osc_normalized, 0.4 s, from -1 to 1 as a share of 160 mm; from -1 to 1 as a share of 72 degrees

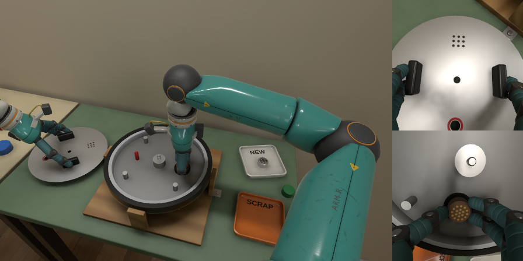R 476 -134 896, 0 0 -100, 100 3 0, 23, tips 0 -19 144, 12 21 146, -12 21 147. L 567 216 844, 24 -47 -85, -89 -46 1, 122, tips 0 70 146, 12 -69 147, -12 -70 147. Camera 85 -161 1375, 73 -1 -68, 2 -100 3

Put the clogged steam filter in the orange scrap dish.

[0.002, -0.001, 0.118, 0.000, 0.000, 0.000, 0.90, 0.000, 0.039, -0.020, 0.000, -0.048, -0.015, 0.000, -0.048, -0.020, 0.000, 0.000, 0.000, 0.000, 0.000, 0.000, -0.70, 0.000, 0.000, 0.000, 0.000, 0.000, 0.000, 0.000, 0.000, 0.000]
